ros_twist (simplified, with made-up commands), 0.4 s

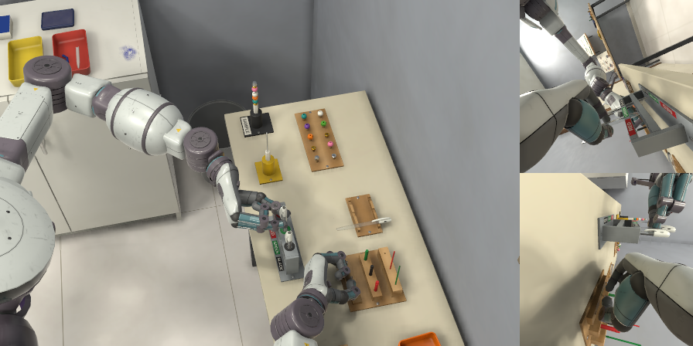R 819 -54 829, 86 0 -52, 3 100 5, 4, tips 24 40 133, 27 76 135, 9 54 93. L 702 94 924, 82 -57 -12, 56 82 -11, 0, tips 21 -45 153, 24 -72 155, 9 -55 86. Base. Camera 416 -693 2241, 17 56 -81, 94 -34 -3

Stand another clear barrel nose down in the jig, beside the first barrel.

right_twist: {linear: {x: 0.000, y: 0.001, z: -0.011}, angular: {x: 0.00, y: 0.00, z: 0.00}}
right_gripper: {position: 0.004}
right_thumb: {thumb_x: 0.000, thumb_y: 0.000, thumb_z: 0.000}
right_index: {index_x: 0.000, index_y: 0.000, index_z: 0.000}
right_middle: {middle_x: 0.000, middle_y: 0.000, middle_z: 0.000}
left_twist: {linear: {x: 0.000, y: -0.001, z: -0.056}, angular: {x: 0.00, y: 0.00, z: 0.00}}
left_gripper: {position: 0.001}
left_thumb: {thumb_x: 0.000, thumb_y: 0.000, thumb_z: 0.000}
left_index: {index_x: 0.000, index_y: 0.000, index_z: 0.000}
left_middle: {middle_x: 0.000, middle_y: 0.000, middle_z: 0.000}
cmd_vel: {linear: {x: 0.000, y: 0.000}, angular: {z: 0.000}}
